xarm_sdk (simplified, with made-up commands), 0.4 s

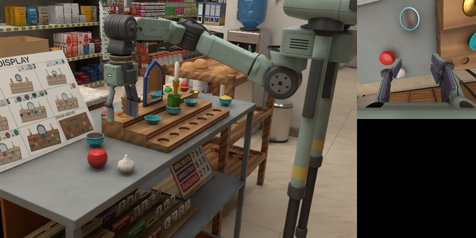R 573 422 126, -1 -1 -100, -18 -98 1, 69. Base. Camera -90 1286 475, 46 -83 -31, -87 -50 5
arm.set_servo_cartesian([572.9, 421.6, 126.1, 179.5, 0.7, -10.4])
arm.set_gripper_position(492)
base.move(0.0, 0.0, 0.0)

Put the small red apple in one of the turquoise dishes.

arm.set_servo_cartesian([569.6, 515.4, 110.5, 180.0, 0.2, -2.1])
base.move(0.1, 0.1, 0.0)
